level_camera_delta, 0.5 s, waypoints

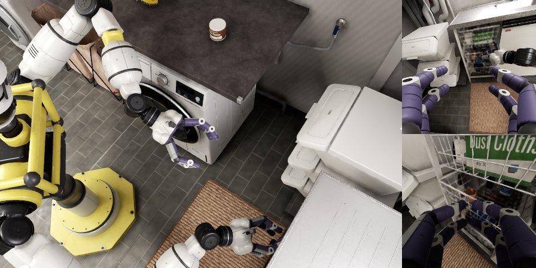R 211 1503 278, 88 47 7, 8 1 -100, 14, tips 29 -19 235, 29 21 235, -29 19 234, -29 -18 234. L -94 1229 590, 78 50 -38, -53 19 -83, 119, tips 29 73 234, 29 -72 235, -29 -72 235, -29 73 235. Camera 1644, -7 88 48, 100 8 0

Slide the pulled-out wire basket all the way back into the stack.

R507500495500500500499t500500500i500500501m500500500r500500500 L500500500500500500501t500500500i500500500m500500500r500500500
